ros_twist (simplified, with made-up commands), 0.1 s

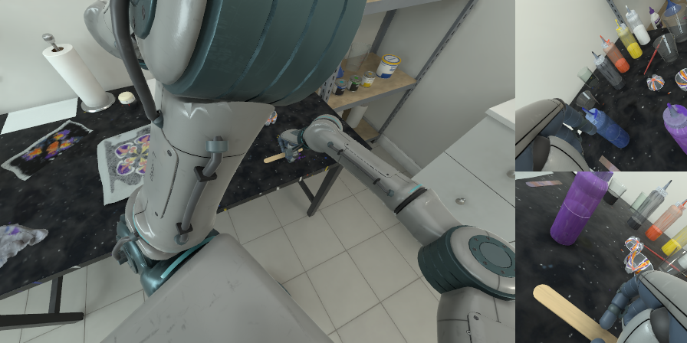R 485 286 50, -5 2 -100, 37 93 0, 0, tips 18 34 104, 19 61 104, 7 32 70, -8 29 65, -16 31 56. L 303 523 270, 0 0 -100, -74 -67 0, 65, tips 15 10 122, 16 -103 119, 7 -36 87, -9 -32 78, -18 -32 71. Camera 101 50 595, 40 39 -83, 70 -72 0

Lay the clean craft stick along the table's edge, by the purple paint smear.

right_twist: {linear: {x: 0.201, y: -0.101, z: -0.019}, angular: {x: 0.00, y: 0.00, z: 0.00}}
right_gripper: {position: 0.000}
right_thumb: {thumb_x: 0.000, thumb_y: 0.000, thumb_z: 0.000}
right_index: {index_x: 0.000, index_y: 0.000, index_z: 0.000}
right_middle: {middle_x: 0.000, middle_y: 0.000, middle_z: 0.000}
right_ring: {ring_x: 0.000, ring_y: 0.000, ring_z: 0.000}
right_little: {little_x: 0.000, little_y: 0.000, little_z: 0.000}
left_twist: {linear: {x: 0.000, y: 0.000, z: 0.000}, angular: {x: 0.00, y: 0.00, z: 0.00}}
left_gripper: {position: 0.065}
left_thumb: {thumb_x: 0.000, thumb_y: 0.000, thumb_z: 0.000}
left_index: {index_x: 0.000, index_y: 0.000, index_z: 0.000}
left_middle: {middle_x: 0.000, middle_y: 0.000, middle_z: 0.000}
left_ring: {ring_x: 0.000, ring_y: 0.000, ring_z: 0.000}
left_little: {little_x: 0.000, little_y: 0.000, little_z: 0.000}
